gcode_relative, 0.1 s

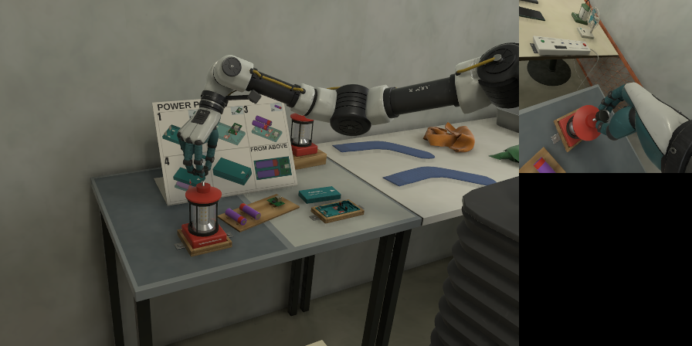R 486 -584 203, 0 0 -100, 87 50 0, 20, tips 15 27 124, 24 62 126, 6 64 125, -10 43 56, -22 42 51. Base. Camera 896 352 658, -47 -78 -41, -86 50 4

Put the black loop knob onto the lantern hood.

G91 G1 X-0.2 Y0.3 Z-4.2 A0.0 B0.0 C0.0 S5.3
